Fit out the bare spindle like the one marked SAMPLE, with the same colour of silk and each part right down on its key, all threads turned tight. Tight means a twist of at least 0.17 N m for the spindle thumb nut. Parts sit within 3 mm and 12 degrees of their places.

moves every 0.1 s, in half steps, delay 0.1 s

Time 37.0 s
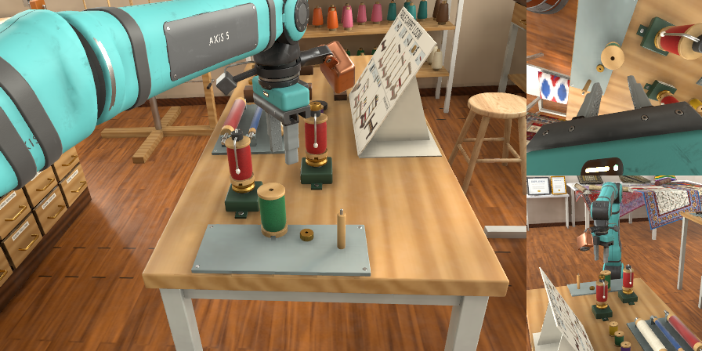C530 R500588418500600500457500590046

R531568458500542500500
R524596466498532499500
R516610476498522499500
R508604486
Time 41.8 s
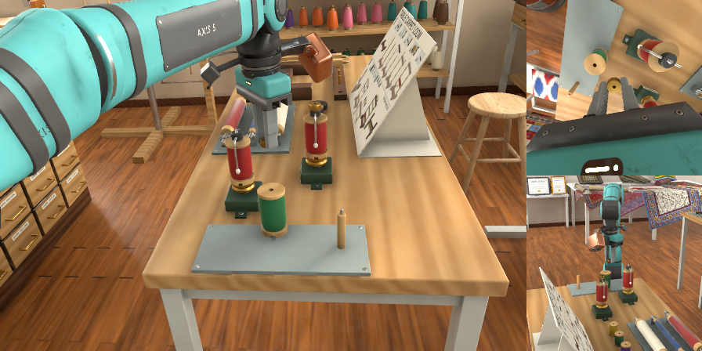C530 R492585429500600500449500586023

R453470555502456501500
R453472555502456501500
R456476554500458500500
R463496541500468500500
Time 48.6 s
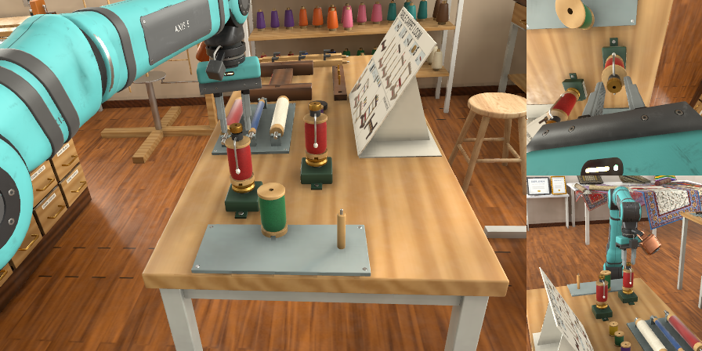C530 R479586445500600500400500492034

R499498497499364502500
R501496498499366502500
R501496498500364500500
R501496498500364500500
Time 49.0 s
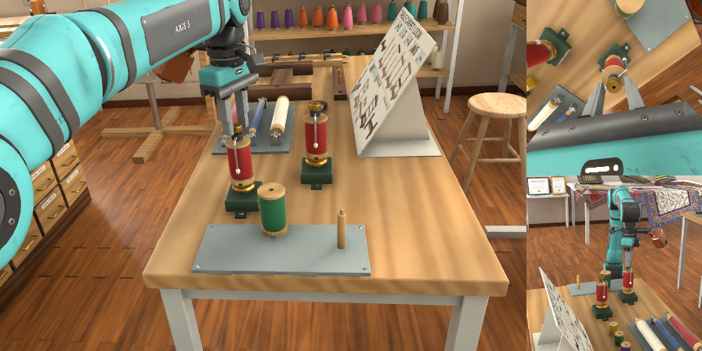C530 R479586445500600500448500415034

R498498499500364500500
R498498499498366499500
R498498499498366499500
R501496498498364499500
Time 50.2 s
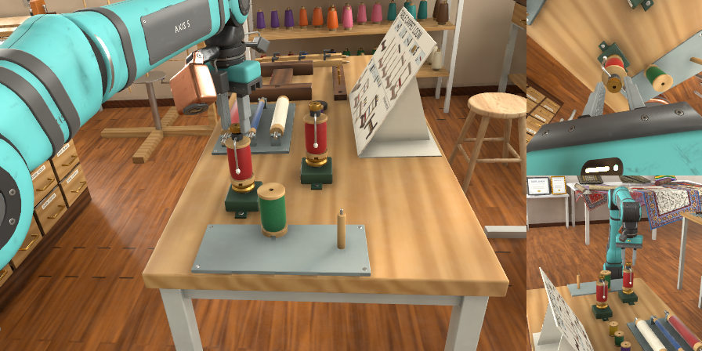C530 R478586445500600500584500446032

hold
hold
R501498498500526500500
R501498498500570500500
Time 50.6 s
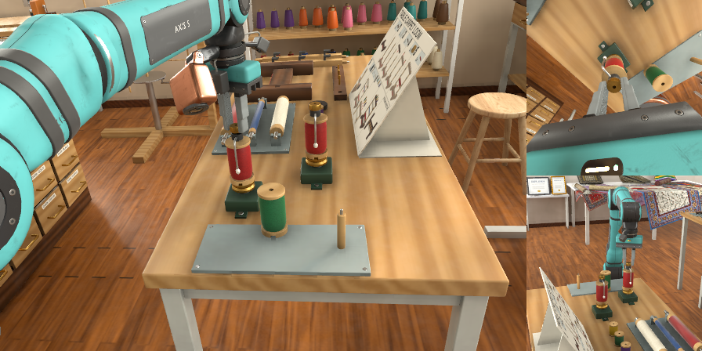C530 R478586445500600500584500446024

R501498498500610500500
R499498497500628500500
R499498497500634500500
R499498497500636500500
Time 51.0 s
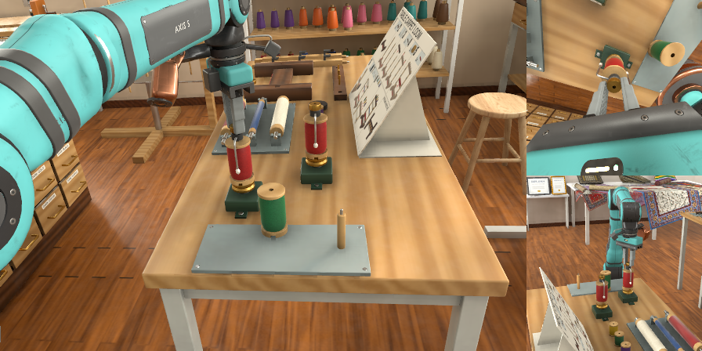C530 R478586445500600500534500406024

R499498497500636500500
R499498497500636500500
R499498497500636500500
R499498497500636500500
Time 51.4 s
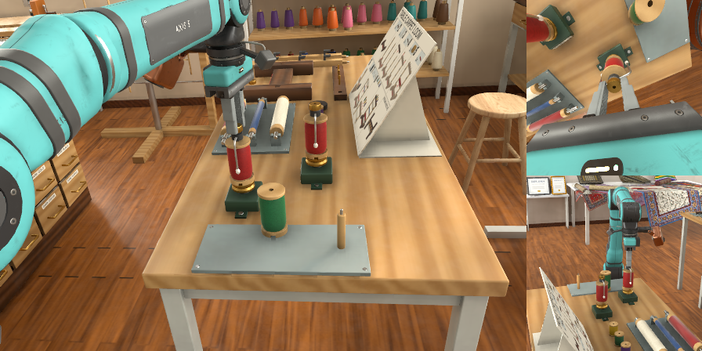C530 R478586445500600500462500407024

R499498497500634500500
R499498497500634500500
R499498497500636500500
R499498497500636500500
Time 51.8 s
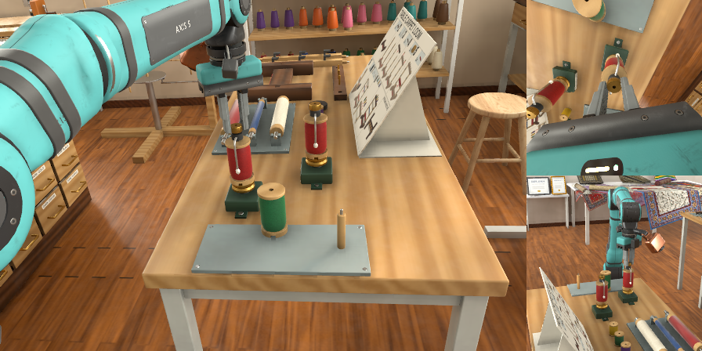C530 R478586445500600500403500475024

R499498497500636500500
R499498497500636500500
R499498497500636500500
R499498497500636500500
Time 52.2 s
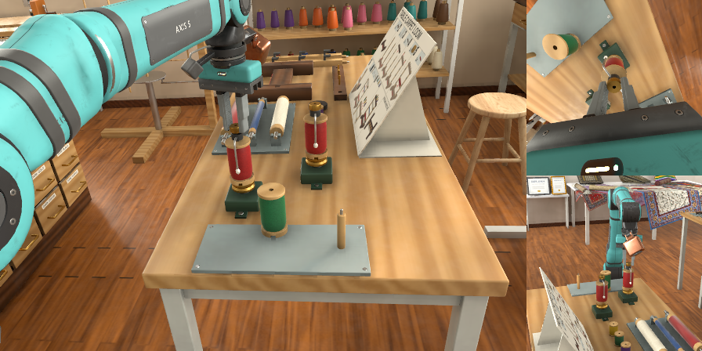C530 R478586445500600500412500547024

R499498497500634500500
R499498497500636500500
R499498497500636500500
R499498497500636500500
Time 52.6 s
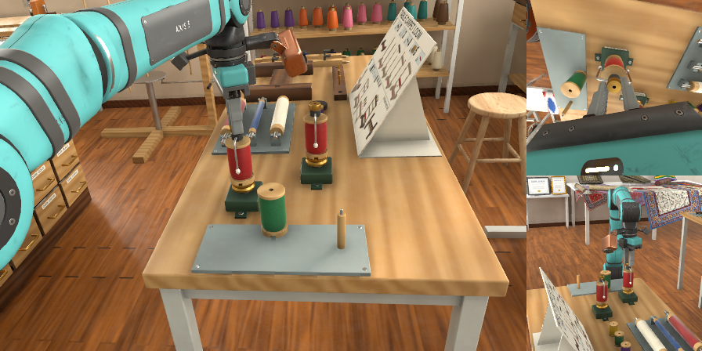C530 R479586445500600500476500597024

R499498497500634500500
R499498497500634500500
R499498497500636500500
R499498497500636500500
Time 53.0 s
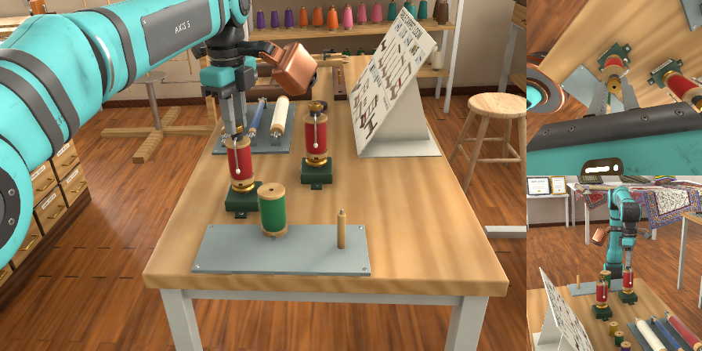C530 R479586445500600500564500577024

R499498497500636500500
R499498497500636500500
R499498497500610500500
R499498497500566500500
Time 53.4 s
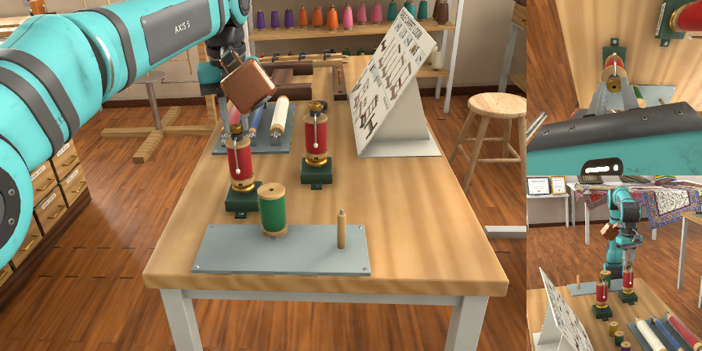C530 R478586445500600500600500504024

hold
hold
hold
hold
R499496497500500500510
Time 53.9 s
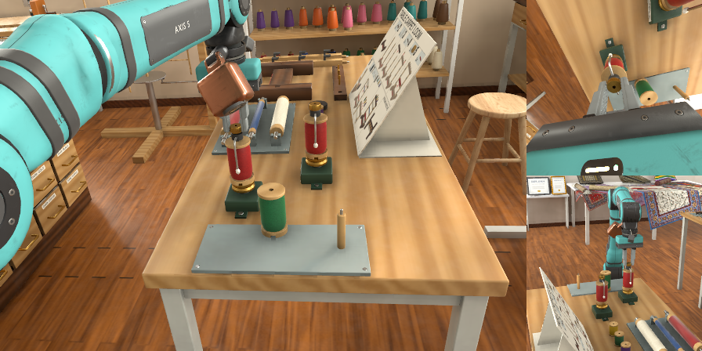C530 R478586445500600500599500485024

hold
hold
R501498498
R501498498500476500500
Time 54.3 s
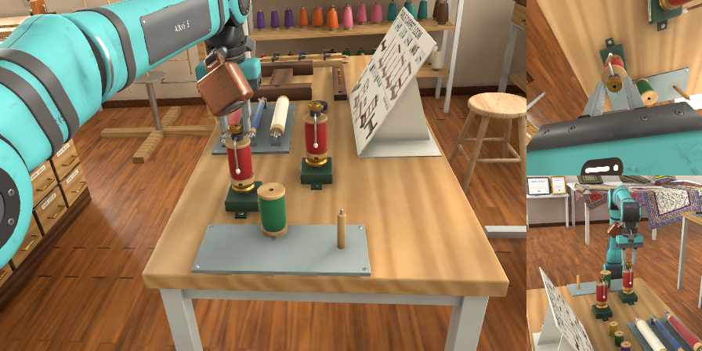C530 R478586445500600500599500485034

R501498498500430500500
R501498498500390500500
R498498499500370500500
R498498499500366500500
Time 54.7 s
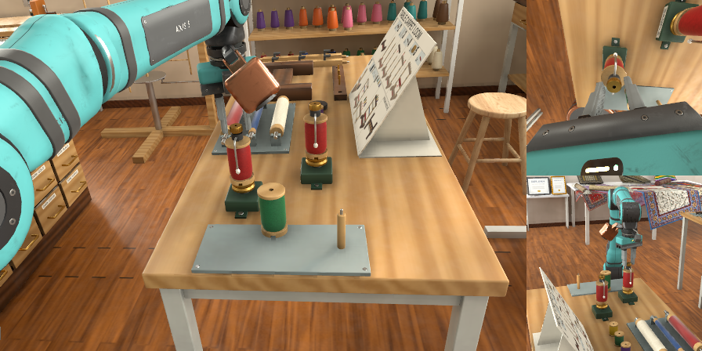C530 R479586445500600500596500529034

R498496499500364500500
R499496497501364498500
R501496498503364499500
R499498497502364501500
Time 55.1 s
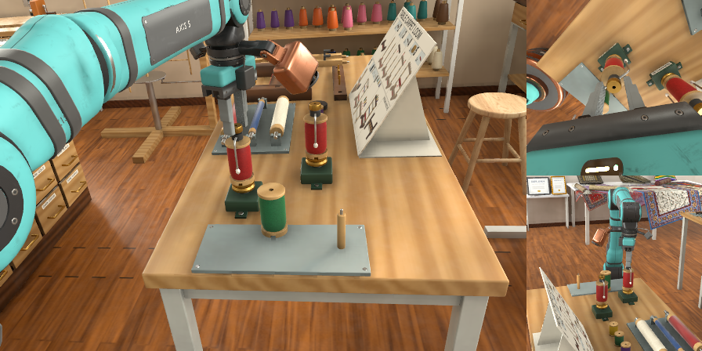C530 R478586445500600500543500590034

R501498498500364500500
R499498497500364500500
R499496497500364500500
R499496497502366501500
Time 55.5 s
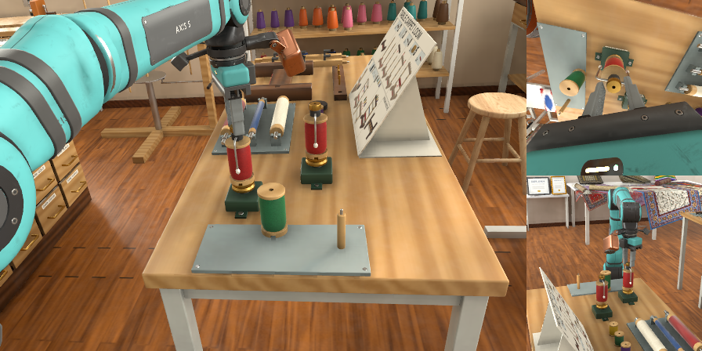C530 R478586445500600499461500592034

R501498498502366501500
R501498498502366501500
R499498497500364500500
R499496497500364500500
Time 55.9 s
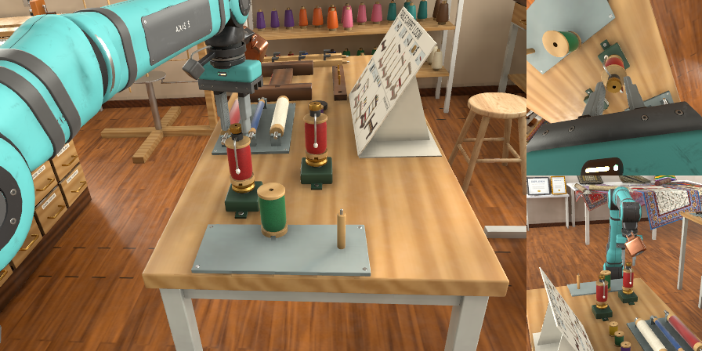C530 R478586445500600500406500533034

R499496497500364500500
R501496498499364502500
R501498498499364502500
R501498498499364502500
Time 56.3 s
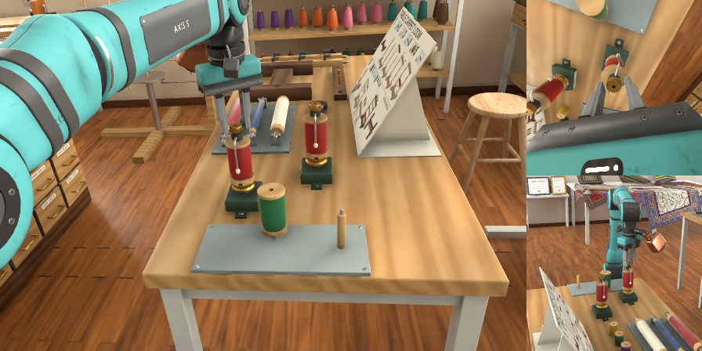C530 R478586445500600500412500452034

R499498497500366500500
R499496497500366500500
R499498497500364500500
R501498498499364502500
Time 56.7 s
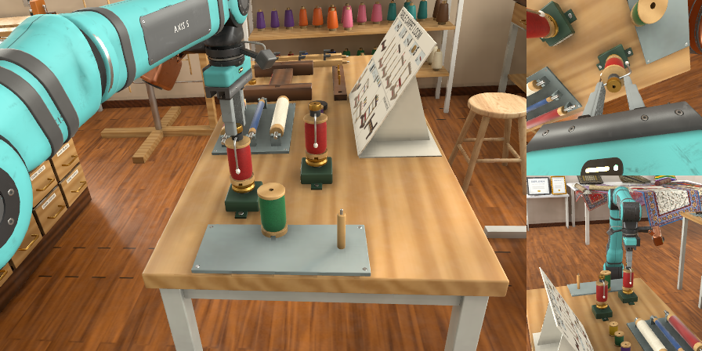C530 R478586445500600500477500403034

R501498498500364500500
R501496498498364499500
R499496497498364499500
R498498499498390499500
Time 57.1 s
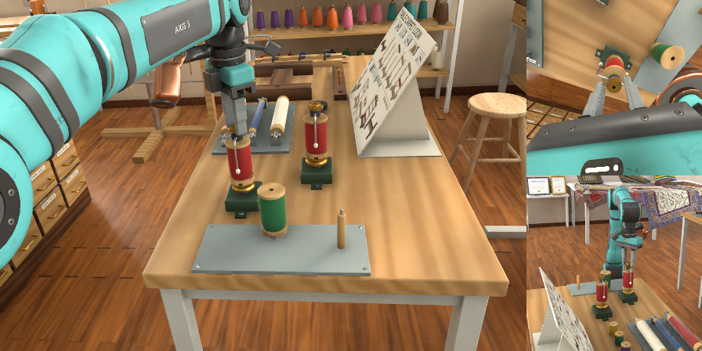C530 R479586445500600500548500412034

R498498499500434500500
hold
hold
hold
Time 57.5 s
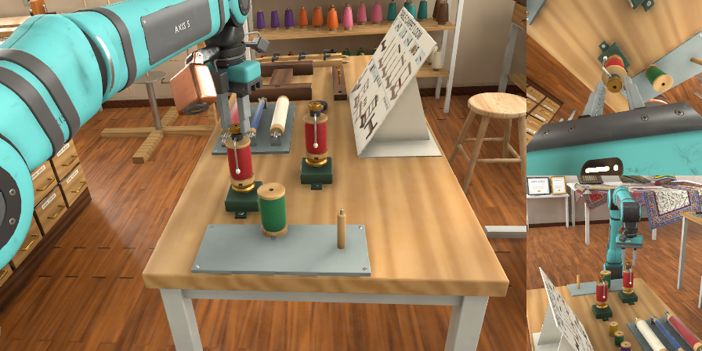C530 R478586445500600500584500446034

R501498498500502500466
hold
hold
R499498497500500500500
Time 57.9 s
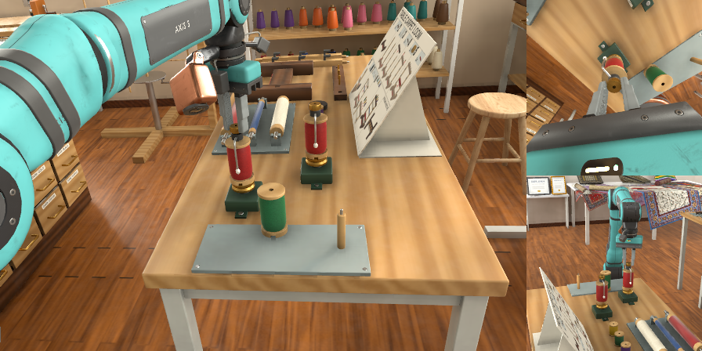C530 R479586445500600500584500446024

R499498497500508500500
R499498497500546500500
R499498497500590500500
R499498497500622500500
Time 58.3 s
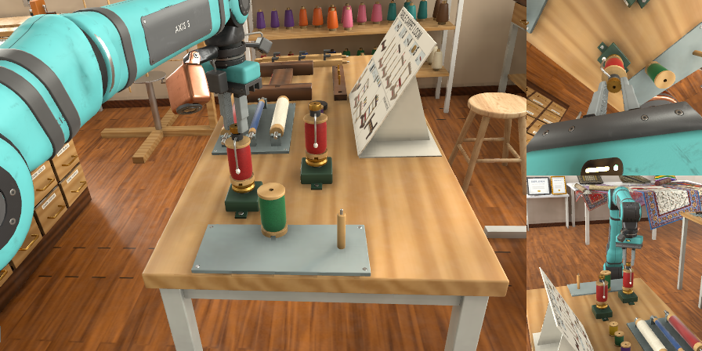C530 R479586445500600500575500434024

R499498497500634500500
R499498497500636500500
R499498497500636500500
R499498497500634500500
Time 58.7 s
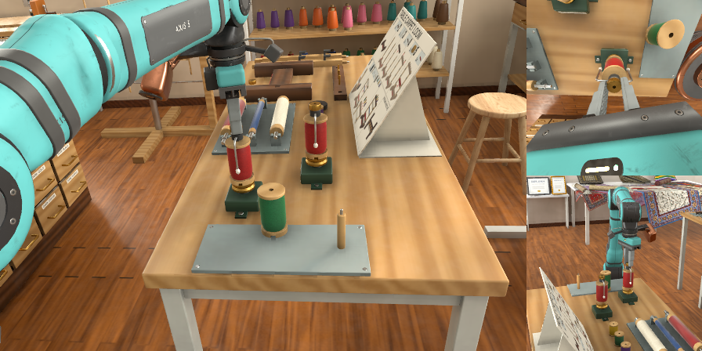C530 R479586445500600500514500401024

R499498497500636500500
R499498497500636500500
R499498497500636500500
R499498497500634500500
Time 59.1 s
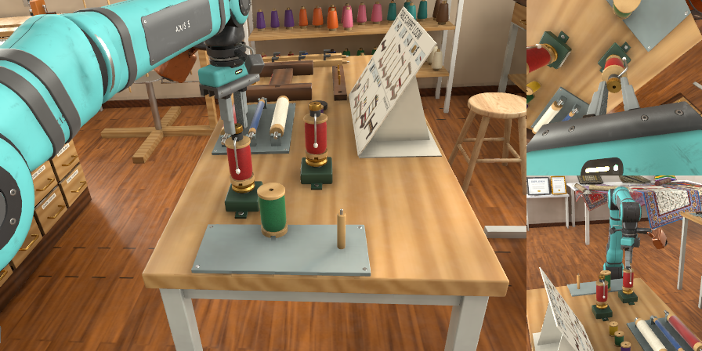C530 R479586445500600500428500431024

R499498497500636500500
R499498497500636500500
R499498497500636500500
R498498499500636500500
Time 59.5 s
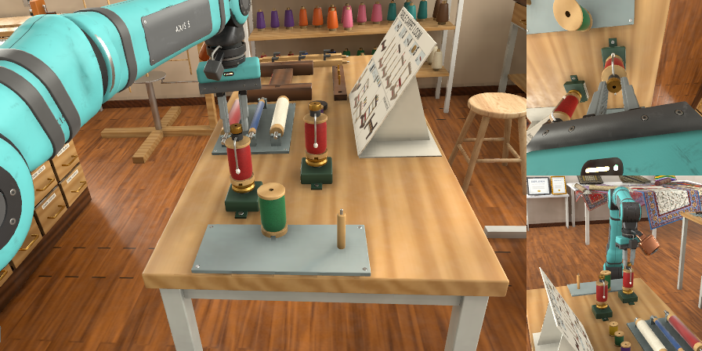C530 R478586445500600500400500497024

R498498499500636500500
R499498497500636500500
R499498497500634500500
R499498497500634500500
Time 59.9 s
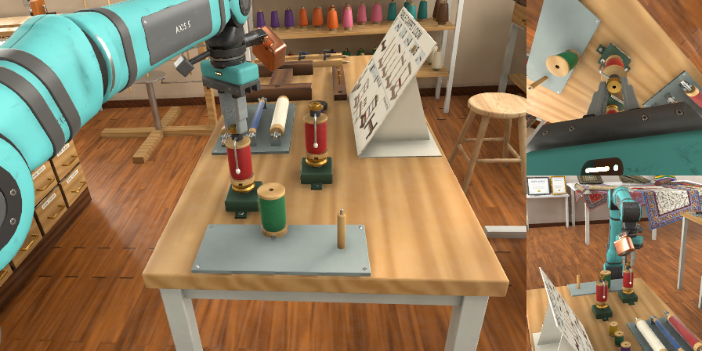C530 R478586445500600500439500579024

R499498497500636500500
R499498497500636500500
R499498497500636500500
R499498497500636500500
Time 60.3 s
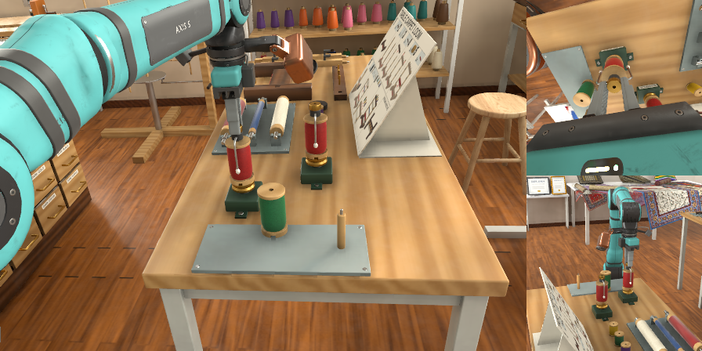C530 R478586445500600500517500598024

R499498497500636500500
R499498497500636500500
R499498497500634500500
R499498497500634500500
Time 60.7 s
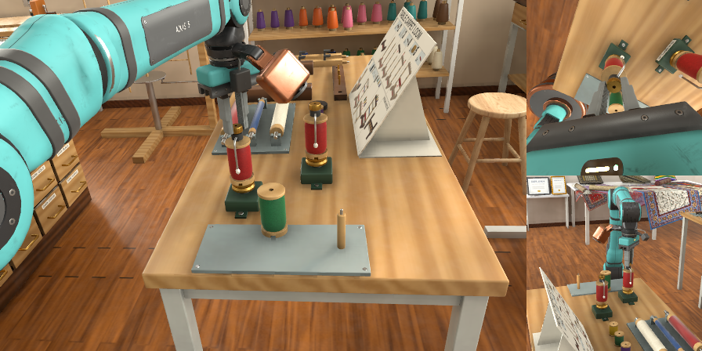C530 R478586445500600500585500553024

R499498497500628500500
R499498497500590500500
hold
R499498497500512500500
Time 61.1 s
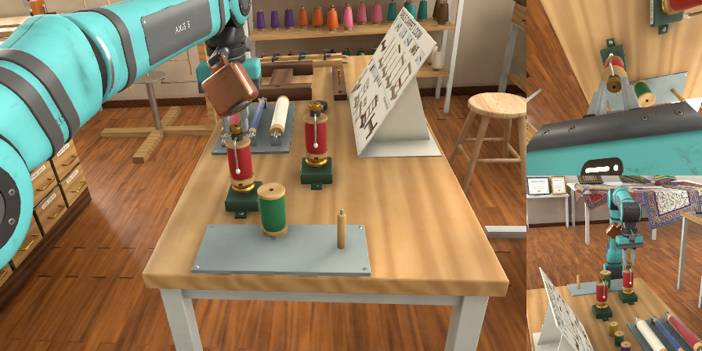C530 R478586445500600500599500487024

hold
hold
R499498497500500500510
hold
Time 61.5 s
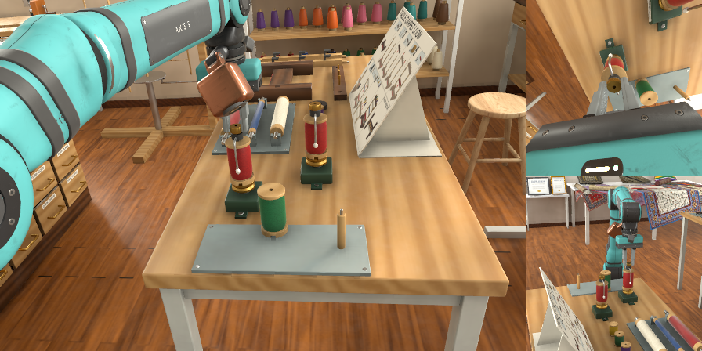C530 R478586445500600500599500485024

hold
hold
R501496498500492500500
R501496498500452500500
R501498498500408500500
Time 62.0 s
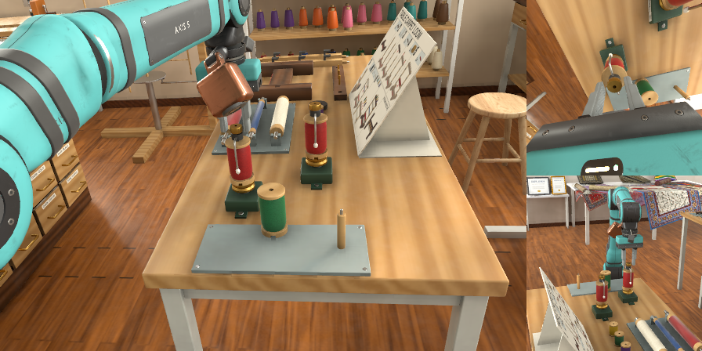C530 R478586445500600500599500486034

R499498497500376500500
R499498497500366500500
R499496497501364498500
R500498500501364498500
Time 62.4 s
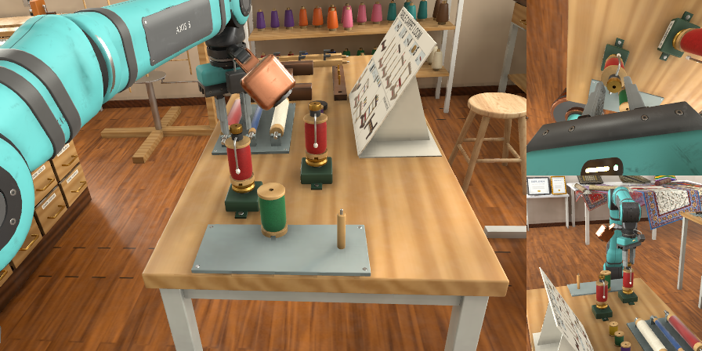C530 R478586445500600500588500548034

R498498499501364498500
R499498497500366500500
R499496497500366500500
R501496498502364501500
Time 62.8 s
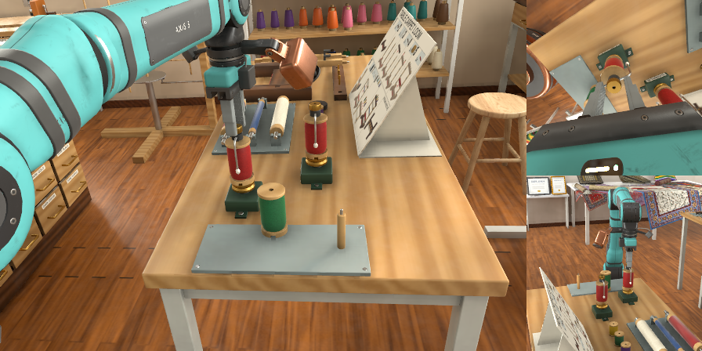C530 R478586445500600500523500597034

R501498498502364501500
R501498498502364501500
R499498497500366500500
R499496497500364500500
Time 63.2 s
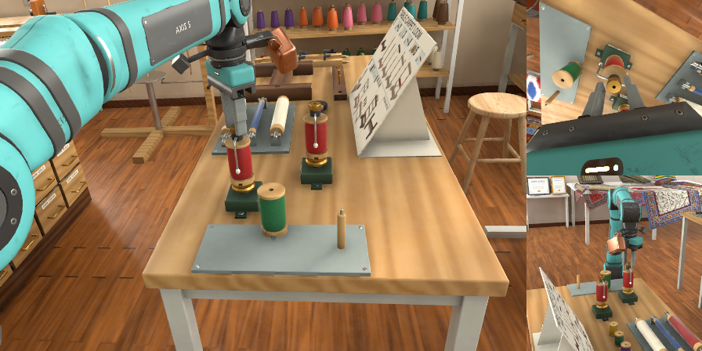C530 R479586445500600500452500588034

R499496497500364500500
R501496498502364501500
R501498498502366501500
R501498498499366502500
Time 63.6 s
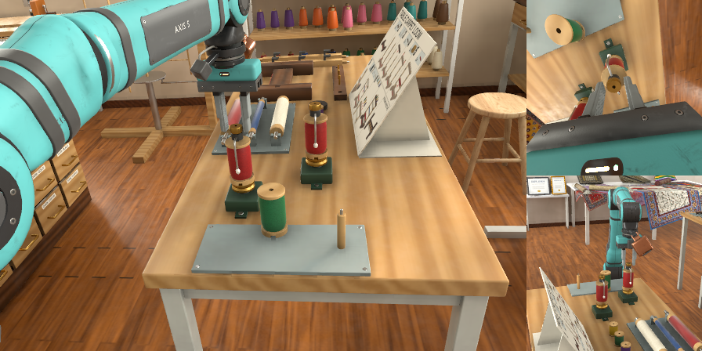C530 R478586445500600500403500523034

R499498497499364502500
R499498497499364502500
R499498497500364500500
R499496497500364500500
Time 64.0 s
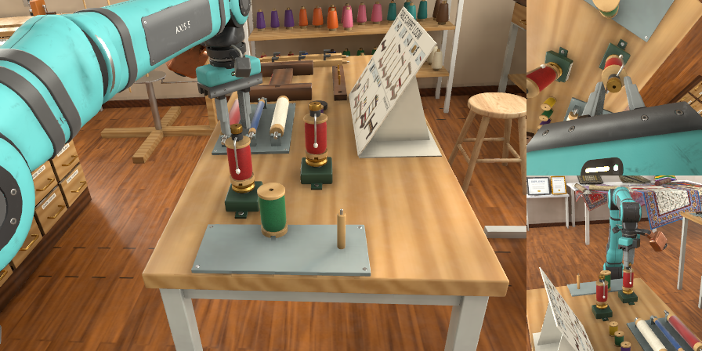C530 R478586445500600500424500435034

R499496497500364500500
R501498498500364500500
R501498498500366500500
R501498498498366499500
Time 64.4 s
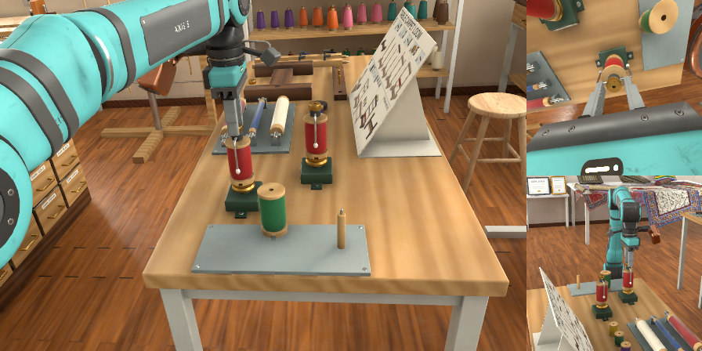C530 R478586445500600500498500400034

R499496497498366499500
R498498499498372499500
R498498499500410500500
hold
